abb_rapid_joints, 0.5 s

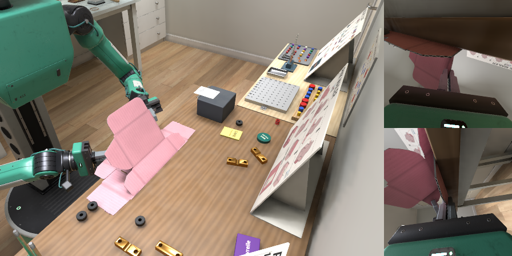R joints -6 20 -25 124 -134 21 -117, 497 -43 1, 72 69 0, 0 0 -100, 2. L joints 6 33 -32 123 -37 -9 -123, 549 97 81, 79 -57 24, 55 82 17, 4. Torso joints 517. Base. Camera 1023 -471 632, -38 68 -63, 86 51 2
T_ROB_R: MoveAbsJ [-6.0,20.4,-25.3,124.2,-134.5,21.4,-117.3], vmax, fine, tool0;
T_ROB_R: g_MoveTo 1.8;
T_ROB_L: MoveAbsJ [5.9,33.1,-31.9,123.4,-36.6,-8.7,-123.0], vmax, fine, tool0;
T_ROB_L: g_MoveTo 3.6;
Set_torso [517.4];
Set_base [0.0,0.0,0.0];

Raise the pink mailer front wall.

T_ROB_R: MoveAbsJ [-5.7,21.0,-25.4,124.7,-133.9,21.8,-117.1], vmax, fine, tool0;
T_ROB_R: g_MoveTo 0.0;
T_ROB_L: MoveAbsJ [37.4,43.7,-47.9,122.8,11.5,-35.5,-130.4], vmax, fine, tool0;
T_ROB_L: g_MoveTo 0.0;
Set_torso [516.3];
Set_base [0.1,0.0,0.0];
